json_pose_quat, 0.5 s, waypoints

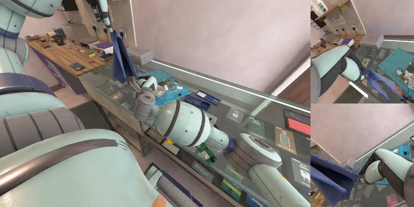R 400 365 144, 21 94 -27, 97 -22 0, 0, tips 15 38 125, 17 53 126, 6 45 63, -10 44 55. L 392 479 327, 9 -7 -99, -62 -78 0, 0, tips 16 -39 124, 16 -56 124, 6 -45 63, -10 -44 55. Camera 111 49 415, 55 42 -72, 60 -80 -1
{"right": {"position": [0.400, 0.365, 0.144], "rotation": [0.378, -0.624, -0.495, -0.471], "gripper": 0.000, "thumb": [0.015, 0.038, 0.125], "index": [0.017, 0.053, 0.126], "middle": [0.006, 0.045, 0.063], "ring": [-0.010, 0.044, 0.055]}, "left": {"position": [0.392, 0.479, 0.327], "rotation": [0.020, 0.943, -0.328, 0.056], "gripper": 0.000, "thumb": [0.016, -0.039, 0.124], "index": [0.016, -0.056, 0.124], "middle": [0.006, -0.045, 0.063], "ring": [-0.010, -0.044, 0.055]}}

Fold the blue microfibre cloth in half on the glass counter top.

{"right": {"position": [0.399, 0.360, 0.139], "thumb": [0.016, 0.049, 0.122], "index": [0.018, 0.043, 0.123], "middle": [0.006, 0.045, 0.065], "ring": [-0.010, 0.042, 0.058]}, "left": {"thumb": [0.017, -0.053, 0.119], "index": [0.018, -0.042, 0.118], "ring": [-0.010, -0.043, 0.056]}}
